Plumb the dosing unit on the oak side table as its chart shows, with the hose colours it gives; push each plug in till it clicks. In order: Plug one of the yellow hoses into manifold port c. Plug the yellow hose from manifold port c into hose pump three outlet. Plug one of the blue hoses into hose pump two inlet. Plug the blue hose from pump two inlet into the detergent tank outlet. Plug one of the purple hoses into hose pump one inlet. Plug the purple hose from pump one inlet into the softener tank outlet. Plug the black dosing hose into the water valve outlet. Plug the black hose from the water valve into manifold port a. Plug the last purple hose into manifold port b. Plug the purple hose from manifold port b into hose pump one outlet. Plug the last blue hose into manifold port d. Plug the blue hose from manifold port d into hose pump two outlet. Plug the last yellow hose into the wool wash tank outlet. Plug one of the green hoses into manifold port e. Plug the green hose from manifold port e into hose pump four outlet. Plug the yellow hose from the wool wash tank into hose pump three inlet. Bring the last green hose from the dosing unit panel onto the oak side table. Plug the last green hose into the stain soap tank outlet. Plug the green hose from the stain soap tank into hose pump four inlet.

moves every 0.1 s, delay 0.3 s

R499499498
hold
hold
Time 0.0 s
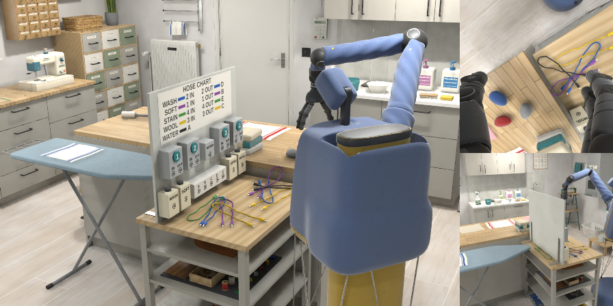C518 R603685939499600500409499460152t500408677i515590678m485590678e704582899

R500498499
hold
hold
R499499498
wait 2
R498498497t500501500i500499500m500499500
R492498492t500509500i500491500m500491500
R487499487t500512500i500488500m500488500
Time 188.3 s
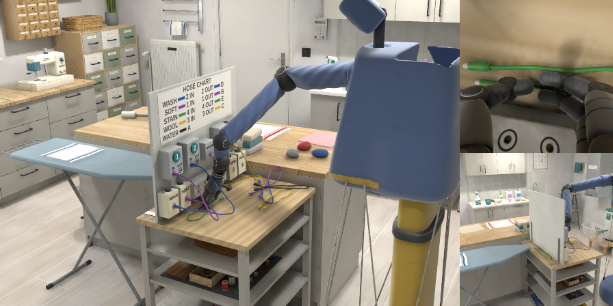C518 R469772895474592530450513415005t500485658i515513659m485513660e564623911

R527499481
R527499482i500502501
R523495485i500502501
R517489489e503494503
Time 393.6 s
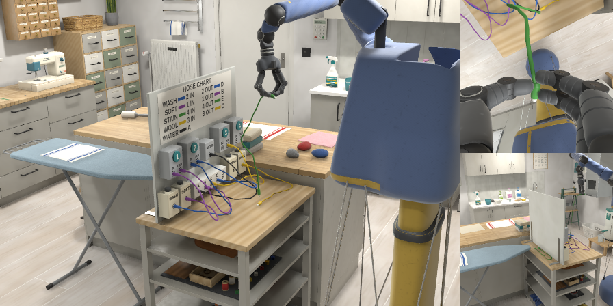C518 R542632860508599485587501549004t500484659i515507662m485514661e630529923

hold
hold
hold
hold
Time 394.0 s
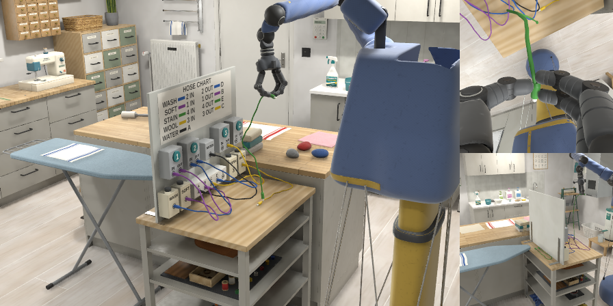C518 R542632860508599485587501549004t500484659i515507662m485514661e630529923

hold
hold
hold
hold
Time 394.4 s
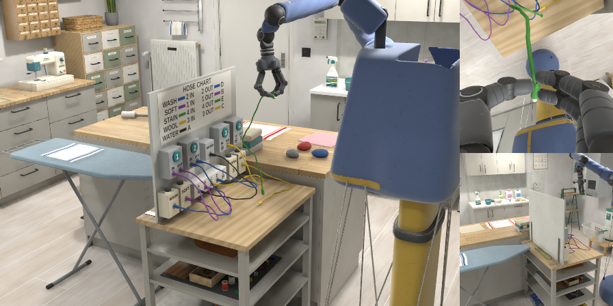C518 R542632860508599485587501549004t500484659i515507662m485514661e630529923

hold
hold
hold
hold
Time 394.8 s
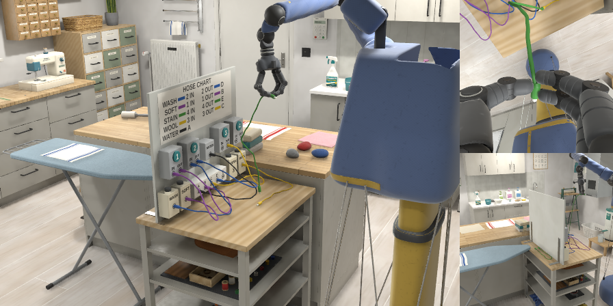C518 R542632860508599485587501549004t500484659i515507662m485514661e630529923

hold
hold
hold
hold
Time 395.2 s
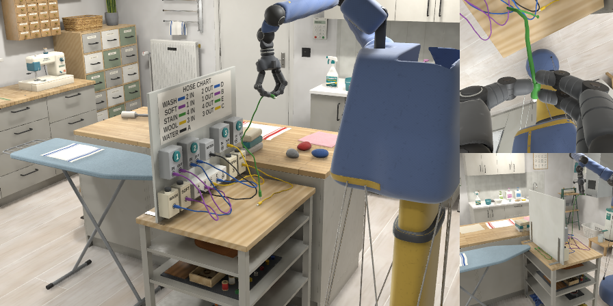C518 R542632860508599485587501549004t500484659i515507662m485514661e630529923

hold
hold
hold
hold
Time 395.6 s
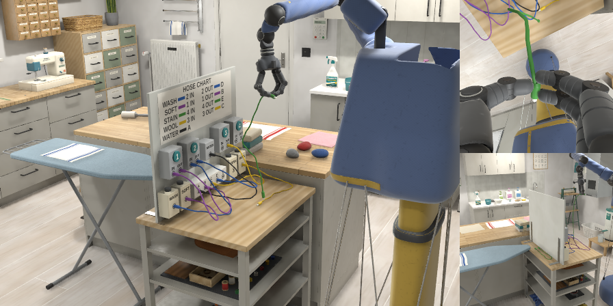C518 R542632860508599485587501549004t500484659i515507662m485514661e630529923

hold
hold
hold
hold
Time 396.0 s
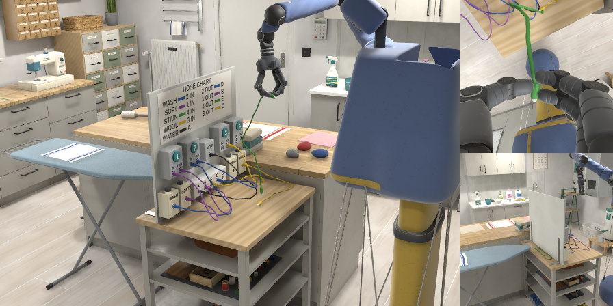C518 R542632860508599485587501549004t500484659i515507662m485514661e630529923

hold
hold
hold
hold
